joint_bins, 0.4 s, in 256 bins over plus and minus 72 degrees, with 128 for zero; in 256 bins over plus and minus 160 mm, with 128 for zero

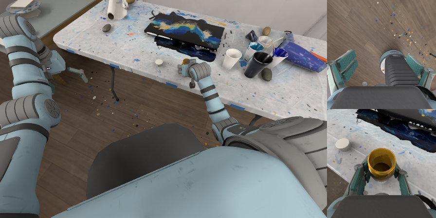R joints 17 17 100 5 -68 16, 544 -334 37, 75 -18 -64, -23 -97 0, 51. L joints 68 0 46 0 -114 0, 552 213 125, 0 0 -100, 0 -100 0, 120. Torso joints 245. Camera 81 -24 558, 45 -18 -87, -37 -93 0

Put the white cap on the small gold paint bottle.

128 128 130 128 126 128 158 128 128 129 128 128 128 255 128
